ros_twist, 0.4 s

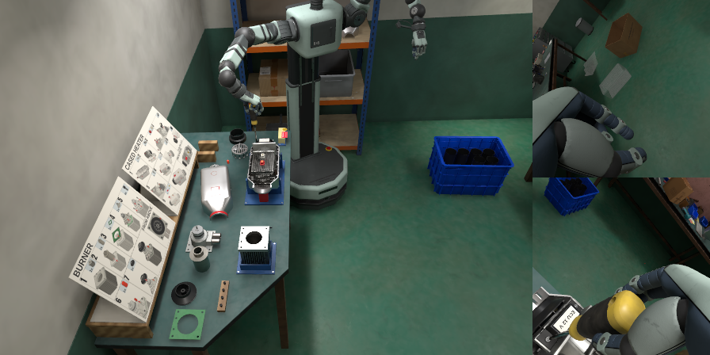R 483 -526 1118, -8 -2 -100, 42 90 -6, 24, tips 12 19 105, 20 57 106, 5 54 105, -8 36 47. L 454 329 1151, -1 1 -100, -95 30 1, 5, tips 13 -26 104, 13 -52 106, 5 -36 63, -9 -34 56. Base. Camera 1854 -951 2060, -70 23 -68, 38 92 -7

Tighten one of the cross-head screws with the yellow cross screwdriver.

right_twist: {linear: {x: -0.001, y: -0.002, z: -0.018}, angular: {x: 0.00, y: 0.00, z: 0.00}}
right_gripper: {position: 0.009}
right_thumb: {thumb_x: 0.000, thumb_y: 0.000, thumb_z: 0.000}
right_index: {index_x: 0.000, index_y: 0.000, index_z: 0.000}
right_middle: {middle_x: 0.000, middle_y: 0.000, middle_z: 0.000}
right_ring: {ring_x: 0.000, ring_y: 0.000, ring_z: 0.000}
left_twist: {linear: {x: 0.000, y: 0.000, z: 0.000}, angular: {x: 0.00, y: 0.00, z: 0.00}}
left_gripper: {position: 0.005}
left_thumb: {thumb_x: 0.000, thumb_y: 0.000, thumb_z: 0.000}
left_index: {index_x: 0.000, index_y: 0.000, index_z: 0.000}
left_middle: {middle_x: 0.000, middle_y: 0.000, middle_z: 0.000}
left_ring: {ring_x: 0.000, ring_y: 0.000, ring_z: 0.000}
cmd_vel: {linear: {x: 0.000, y: 0.000}, angular: {z: 0.000}}
